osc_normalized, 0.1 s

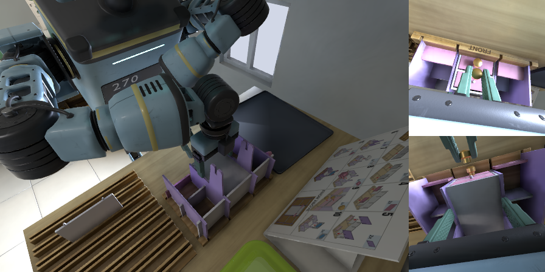R 517 -18 878, 0 0 -100, 0 100 0, 91. L 420 -18 831, 71 0 -71, 0 100 0, 19. Base. Camera 746 -237 1322, -53 43 -73, 66 75 -4

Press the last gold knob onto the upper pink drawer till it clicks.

[0.000, 0.000, 0.000, 0.000, 0.000, 0.000, -0.66, 0.012, 0.003, 0.012, 0.000, 0.000, 0.000, 0.99, 0.000, 0.000, 0.000]
